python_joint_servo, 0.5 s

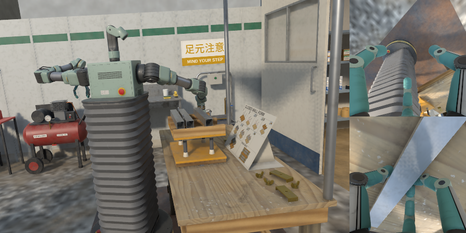R joints 62 47 -85 56 -120 79 -28, 543 -445 -6, 0 0 -100, -96 -28 0, 30, tips 0 -37 146, 7 13 143, -11 13 142. L joints 105 82 -90 121 -126 127 -2, 349 424 314, 0 0 -100, 100 6 0, 84, tips 0 50 147, 43 -25 147, -43 -25 147. Torso joints 431. Base. Camera -1502 -667 537, 96 21 -21, 19 -98 -7
right.servo_j([1.086, 0.814, -1.479, 0.981, -2.096, 1.372, -0.495])
right.gripper.move(0.030)
right.move_thumb(0.000, -0.037, 0.146)
right.move_index(0.007, 0.013, 0.143)
right.move_middle(-0.011, 0.013, 0.142)
left.servo_j([1.831, 1.433, -1.565, 2.113, -2.196, 2.217, -0.028])
left.gripper.move(0.084)
left.move_thumb(0.000, 0.050, 0.147)
left.move_index(0.043, -0.025, 0.147)
left.move_middle(-0.043, -0.025, 0.147)
torso.move(0.431)
base.move(0.000, 0.000, 0.000)

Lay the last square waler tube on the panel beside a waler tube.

right.servo_j([1.160, 0.990, -1.492, 1.292, -2.151, 1.485, -0.312])
right.gripper.move(0.015)
right.move_thumb(0.000, -0.009, 0.136)
right.move_index(0.005, -0.013, 0.135)
right.move_middle(-0.011, -0.006, 0.137)
left.servo_j([1.833, 1.438, -1.564, 2.119, -2.196, 2.218, -0.028])
left.move_middle(-0.044, -0.026, 0.147)
